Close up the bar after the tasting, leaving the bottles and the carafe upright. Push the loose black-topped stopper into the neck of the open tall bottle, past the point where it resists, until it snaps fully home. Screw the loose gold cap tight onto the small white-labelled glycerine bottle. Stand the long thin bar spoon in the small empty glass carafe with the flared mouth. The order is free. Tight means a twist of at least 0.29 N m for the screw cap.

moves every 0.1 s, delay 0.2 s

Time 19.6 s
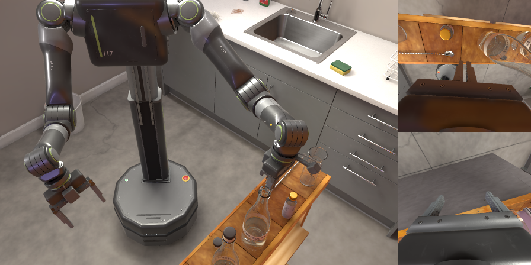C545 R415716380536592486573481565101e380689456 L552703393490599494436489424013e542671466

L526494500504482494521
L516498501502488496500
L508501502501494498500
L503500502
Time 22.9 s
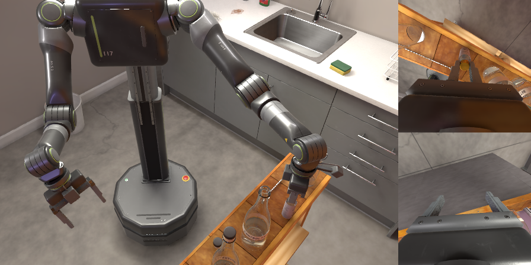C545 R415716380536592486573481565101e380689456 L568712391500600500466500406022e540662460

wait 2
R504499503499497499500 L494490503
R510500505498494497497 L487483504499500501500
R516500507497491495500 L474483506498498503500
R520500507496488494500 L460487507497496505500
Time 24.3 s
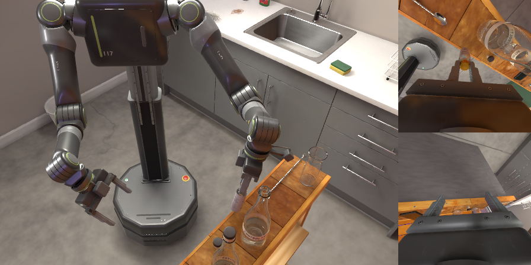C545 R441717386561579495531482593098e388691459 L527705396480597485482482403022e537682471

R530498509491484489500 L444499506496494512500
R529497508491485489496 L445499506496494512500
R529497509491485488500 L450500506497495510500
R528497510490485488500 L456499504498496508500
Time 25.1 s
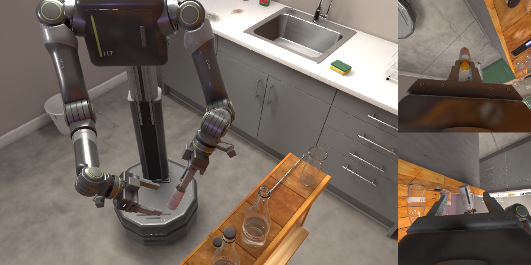C545 R469716393583555511481509598088e398685456 L484705399458586471505470405022e516699476

R517505507 L499498502
R511503505499499499500
R506502504 L499499501
R502501504
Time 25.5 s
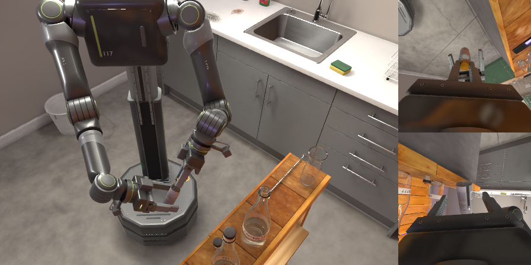C545 R479719395587547517472518594085e403679453 L481705399457585470505470405022e514699476

R500499504
hold
hold
hold
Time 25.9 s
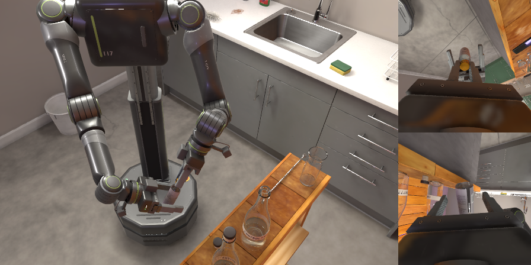C545 R481720396587547517472519594085e404676452 L481705399457585470505470405022e514699476

hold
hold
L500499501
hold
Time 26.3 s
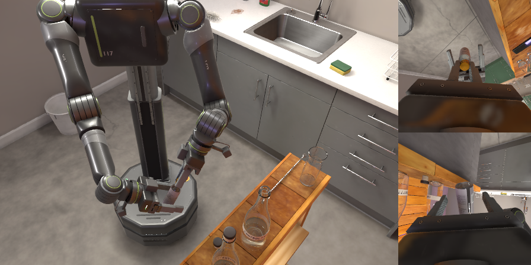C545 R481720396587547517472519594085e404676452 L481705399457585470505470405022e514699476

hold
R498498504500500500460
R498498504500500500460
R498498503500500500460
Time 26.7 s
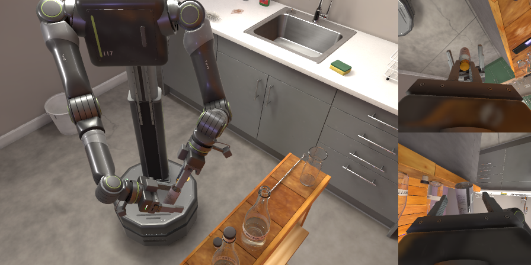C545 R481720396587547517472519594085e404676452 L482705399457585470505470405022e514699476

hold
R497498504500500500460
R497498504500500500460
R498498504500500500460
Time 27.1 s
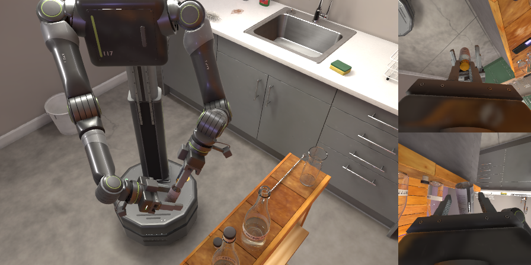C545 R482720396587547517472519594058e404675452 L482705399457585470505470405022e514699476

R498497503500500500460
R498498504500500500462
hold
hold
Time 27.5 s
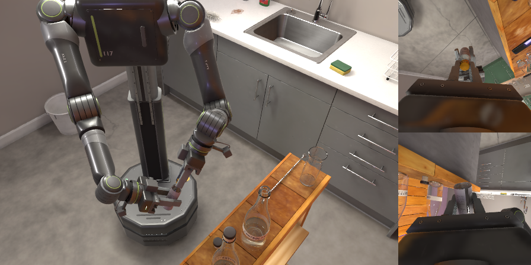C545 R481720396586547517471518594033e404676452 L482705399457585470505469405022e514699476

hold
L498499501492516494500
L498499501484533489500
L499499501481538487500
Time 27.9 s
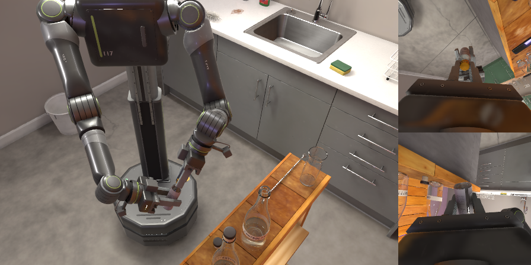C545 R481720396586547517472518594033e404676452 L482705399457585470502468405022e514699476

L499498501480538487500
L499498502480538487500
L498498502480538487500
R498498504 L498499501481538487500
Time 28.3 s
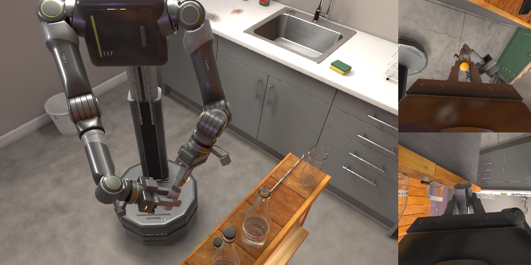C545 R481720396587547517472518594033e404676452 L482705399457585470445449434022e514699476

L498498501481538487500
L498498501480538487500
R499498504499500500500 L498498501480538488500
L498498501481538488500
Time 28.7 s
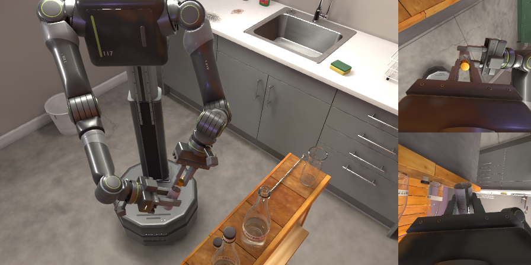C545 R481720396587547517472518594033e404676452 L482705399458586470412453492022e514699476

L498498501480538487500
R499499504 L498498501480539487500
L497498501481538488500
L497498501481538488500
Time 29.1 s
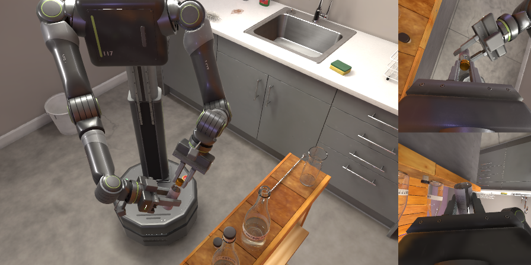C545 R481720396587547517472519594033e404676452 L482706399458585470418479554022e514699476

L497497501480539488500
L497497502480539488500
L497497502481538488500
L497497502481539488500
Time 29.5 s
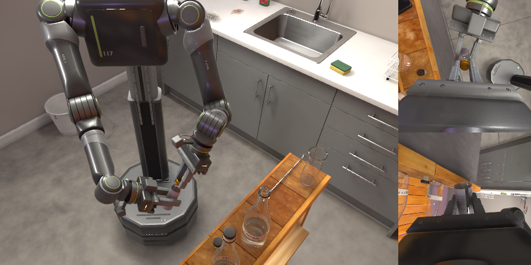C545 R481720396587547517472519594033e404676452 L482706399458585470462513591022e514699476

L497497502481539488500
L497498503481539488500
R498498503500500500500 L499499501504492503500
R497497503
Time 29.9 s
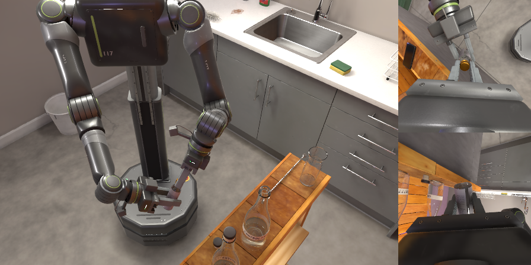C545 R482720396587546516472520594033e404677453 L482705399457585470521542589022e514699476

hold
L500499501500498500500
hold
L500499501499499500500
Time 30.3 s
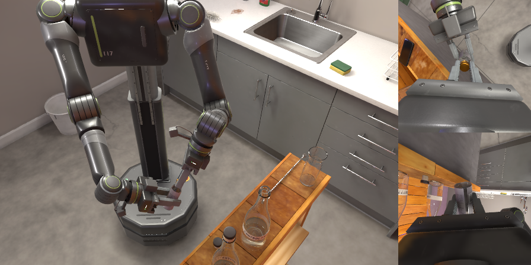C545 R481720396587547517472519594032e404676452 L482705399457585470507536593022e514699476

L500499501498503498500
L499499500496507497500
L499499501495509497500
L499499502494510496500
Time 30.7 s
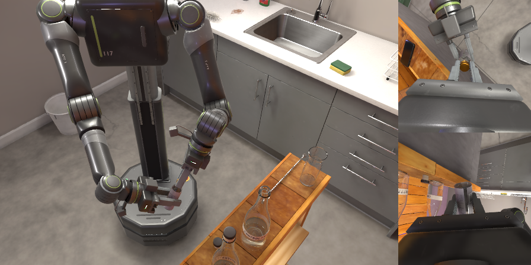C545 R481720395587546516472520594032e404677453 L482705399457585470510538592022e514699476

L499498502494511496500
L499498502495510496500
L499498501497506498500
hold
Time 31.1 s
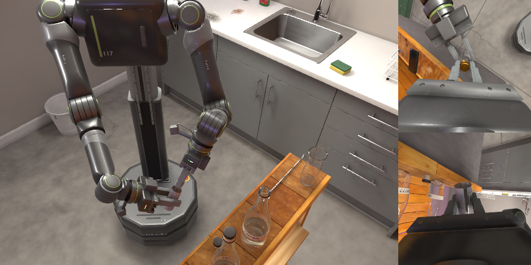C545 R481720395588546514473521594032e404678454 L482706399457585470525543587022e514699476

hold
R497498505501499500538
hold
hold
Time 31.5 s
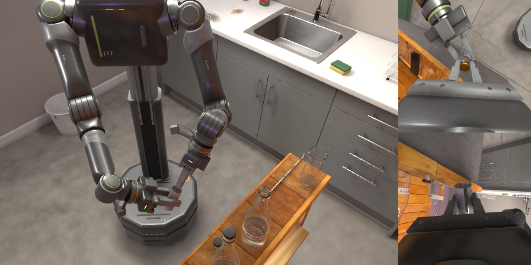C545 R481720395588546514474521594032e404678453 L482706399457585470527544586022e514699476

hold
hold
L499499502499500500500
hold
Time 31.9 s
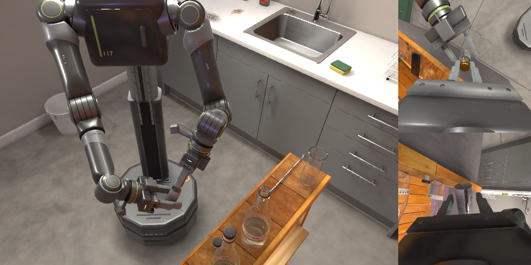C545 R481720395587546515473520594062e404678453 L482705399457585470528544585022e514699476

R494495503
R487491501 L499499501
R478487499 L504500501500500499500
R470483498 L513500502
